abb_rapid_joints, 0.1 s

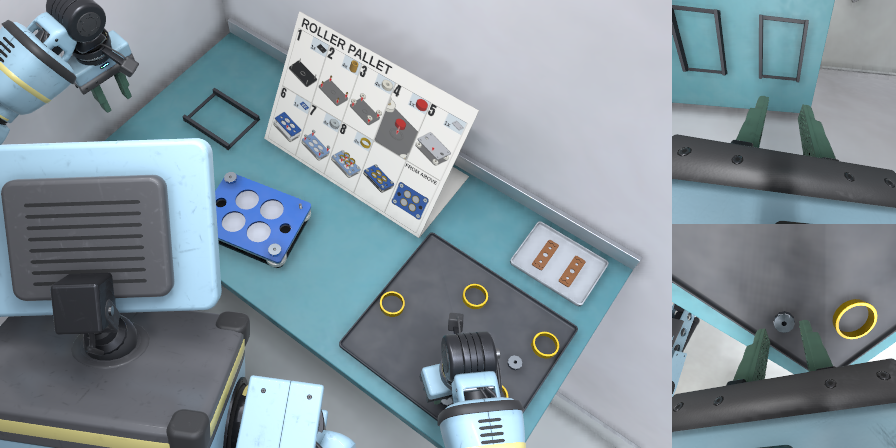R joints 123 125 -87 139 94 -94 -8, 212 -495 48, 1 1 -100, 37 -93 -1, 36. L joints 142 19 -88 53 101 -109 -91, 625 181 250, 0 0 -100, -79 61 0, 35. Torso joints 354. Base. Camera -142 -366 1231, 49 9 -87, 14 -99 -2
T_ROB_R: MoveAbsJ [123.2,125.2,-86.5,138.8,93.8,-94.0,-7.8], vmax, fine, tool0;
T_ROB_R: g_MoveTo 35.6;
T_ROB_L: MoveAbsJ [141.9,18.6,-87.8,53.0,101.0,-108.8,-90.8], vmax, fine, tool0;
T_ROB_L: g_MoveTo 35.5;
Set_torso [353.8];
Set_base [0.0,0.0,0.0];

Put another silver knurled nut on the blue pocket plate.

T_ROB_R: MoveAbsJ [123.1,125.3,-87.5,139.0,93.0,-93.3,-7.8], vmax, fine, tool0;
T_ROB_L: MoveAbsJ [142.3,18.6,-88.8,52.9,101.7,-108.3,-91.1], vmax, fine, tool0;
Set_torso [354.9];
